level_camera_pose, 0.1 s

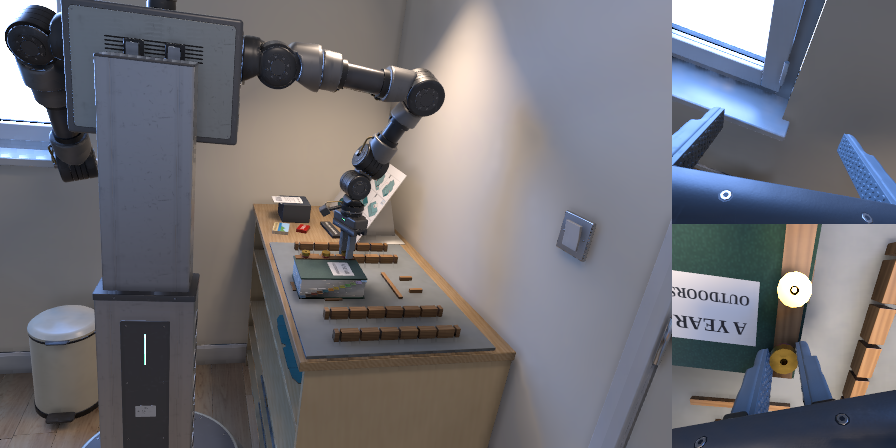R 97 560 1358, 0 100 0, -55 0 84, 24. L -821 218 1650, -34 49 80, 91 -2 41, 110. Base. Camera 652, 4 33 94, 99 -12 0
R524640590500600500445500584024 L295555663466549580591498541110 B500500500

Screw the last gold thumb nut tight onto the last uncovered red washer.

R524640589500600500446500584000
